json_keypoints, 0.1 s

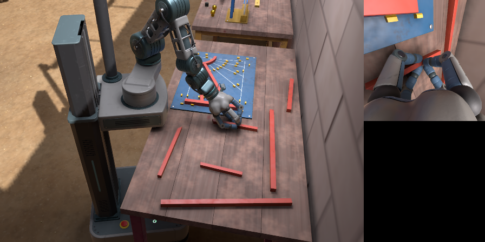R 455 -119 26, 63 -30 -72, 15 -86 49, 11, tips 0 -20 155, 9 0 150, 0 10 151, -19 0 156. Base. Camera 100 -1155 980, 9 74 -66, 99 -12 0
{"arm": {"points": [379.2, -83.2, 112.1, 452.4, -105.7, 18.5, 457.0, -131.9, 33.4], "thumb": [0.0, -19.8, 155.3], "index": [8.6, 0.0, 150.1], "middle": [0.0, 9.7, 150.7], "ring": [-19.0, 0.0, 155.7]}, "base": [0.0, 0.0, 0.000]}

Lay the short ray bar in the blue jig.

{"arm": {"points": [379.2, -83.1, 116.0, 453.2, -110.2, 25.0, 456.2, -127.3, 34.8], "thumb": [0.0, -3.2, 146.5], "index": [-5.7, 0.0, 140.0], "middle": [0.0, -5.0, 140.9], "ring": [7.6, 0.0, 139.0]}}
